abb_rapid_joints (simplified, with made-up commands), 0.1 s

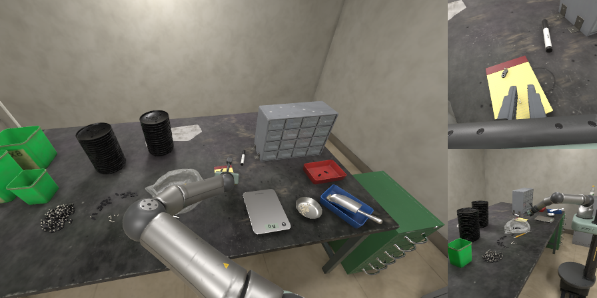R joints -54 81 -64 111 -29 -35 -82, 676 2 61, 76 -20 -62, -28 -96 -2, 16. Torso joints 528. Base. Camera 17 136 790, 76 -13 -64, -17 -99 0
MoveAbsJ [-54.0,80.7,-64.4,110.5,-28.8,-34.6,-81.7], v10, fine, tool0;
g_MoveTo 15.6;
Set_torso [527.5];
Set_base [0.0,0.0,0.0];

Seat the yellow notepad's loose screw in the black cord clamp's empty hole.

MoveAbsJ [-55.8,92.2,-68.8,114.6,-10.7,-53.4,-91.7], v500, fine, tool0;
